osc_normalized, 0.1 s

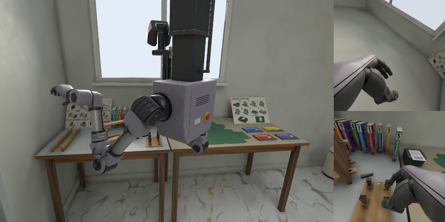R 442 -324 869, 31 35 -88, 51 -85 -16, 15, tips 15 25 124, 22 67 125, 5 43 74, -11 40 66, -27 38 60. L 577 315 1222, 79 11 -61, -62 12 -78, 42, tips 15 -18 124, 23 -75 126, 5 -75 125, -13 -76 122, -34 -76 110. Base. Camera -435 702 1438, 59 -76 -28, -78 -62 2

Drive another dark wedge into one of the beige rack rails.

[-0.006, -0.003, -0.002, 0.000, 0.000, 0.000, 0.69, 0.000, 0.000, 0.000, 0.000, 0.000, 0.000, 0.000, 0.000, 0.000, 0.000, 0.000, 0.000, 0.000, 0.000, 0.000, 0.000, 0.000, 0.000, 0.000, 0.000, 0.000, 0.12, 0.000, 0.000, 0.000, 0.000, 0.000, 0.000, 0.000, 0.000, 0.000, 0.000, 0.000, 0.000, 0.000, 0.000, 0.000, 0.000, 0.000, 0.000]
